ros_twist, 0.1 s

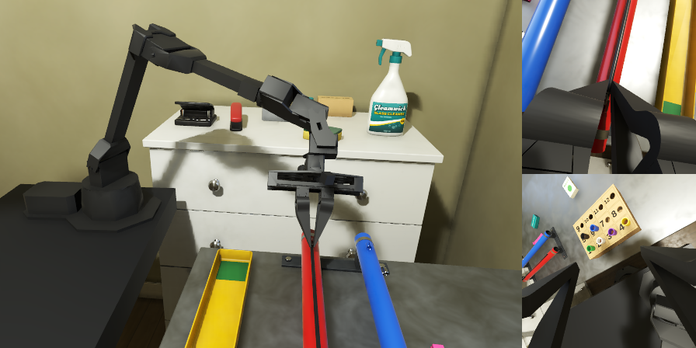R 227 -489 273, 51 17 -84, -33 -87 -37, 66. L 487 173 75, -5 -61 -79, -100 6 2, 4. Camera 403 -340 397, 0 92 -39, 100 1 3

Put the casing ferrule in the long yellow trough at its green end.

right_twist: {linear: {x: 0.000, y: 0.000, z: 0.000}, angular: {x: 0.00, y: 0.00, z: 0.00}}
right_gripper: {position: 0.066}
left_twist: {linear: {x: -0.086, y: -0.143, z: 0.016}, angular: {x: -0.12, y: 0.02, z: -0.23}}
left_gripper: {position: 0.000}
